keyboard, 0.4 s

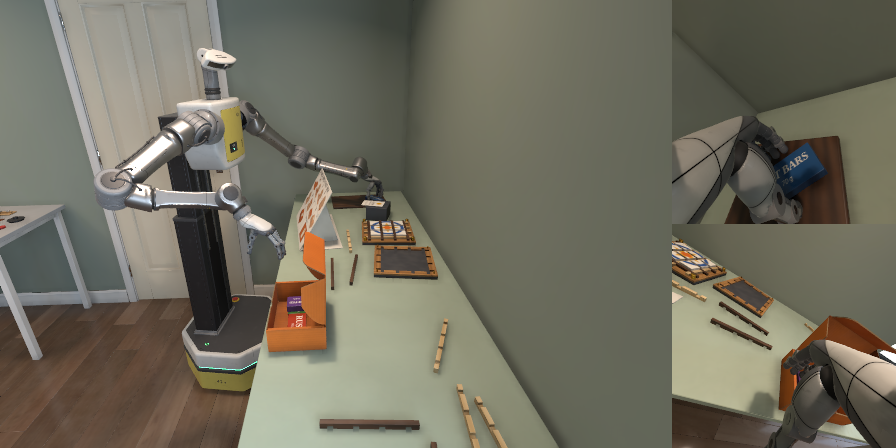R -259 589 1162, 0 100 0, 97 0 -25, 104, tips 9 -10 133, 25 113 134, 7 113 136, -12 114 131. L 212 705 2072, 0 100 0, -78 0 -62, 69, tips 12 -9 134, 24 -94 135, 6 -94 135, -11 -94 131. Base. Camera 1524, -1 39 92, 100 2 0

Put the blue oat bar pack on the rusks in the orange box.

L> f5 x5 thumb 1 -4 0 index 0 3 0 middle 0 3 0 ring 0 4 0
